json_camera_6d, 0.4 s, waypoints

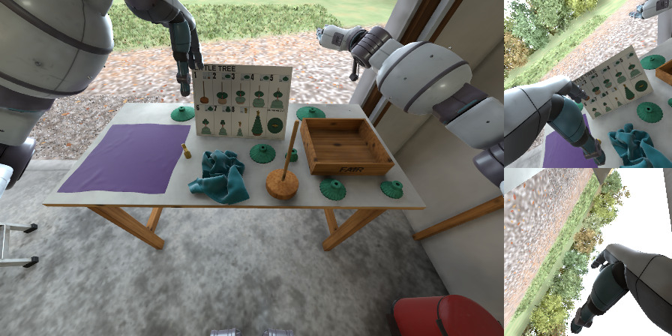R 340 -541 708, 38 -68 63, -92 -35 18, 85, tips 21 -14 152, 22 129 153, 8 55 93. L -153 -237 441, 0 62 79, 0 79 -62, 119, tips 22 14 152, 30 -130 154, 6 -130 154. Base. Head 0 52. Camera 564, 0 -62 -78
{"right": {"position": [0.340, -0.541, 0.708], "rotation": [-0.096, 0.644, 0.759, -0.918, -0.352, 0.182], "gripper": 0.085, "thumb": [0.021, -0.014, 0.152], "index": [0.022, 0.129, 0.153], "middle": [0.008, 0.055, 0.093]}, "left": {"position": [-0.153, -0.237, 0.441], "rotation": [1.000, 0.003, 0.003, 0.000, 0.786, -0.618], "gripper": 0.119, "thumb": [0.022, 0.014, 0.152], "index": [0.030, -0.130, 0.154], "middle": [0.006, -0.130, 0.154]}, "base": [0.000, 0.000, 0.000], "head": [-0.001, 0.901]}

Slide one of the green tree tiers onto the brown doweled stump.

{"right": {"position": [0.366, -0.503, 0.769], "rotation": [-0.598, 0.691, 0.406, -0.713, -0.690, 0.125], "gripper": 0.086, "thumb": [0.021, -0.014, 0.152], "index": [0.022, 0.130, 0.153], "middle": [0.009, 0.054, 0.094]}, "left": {"position": [-0.153, -0.237, 0.441], "rotation": [1.000, 0.002, 0.002, -0.001, 0.786, -0.618], "gripper": 0.119, "thumb": [0.022, 0.014, 0.152], "index": [0.030, -0.130, 0.154], "middle": [0.006, -0.130, 0.154]}, "base": [0.000, 0.000, 0.000], "head": [-0.001, 0.900]}
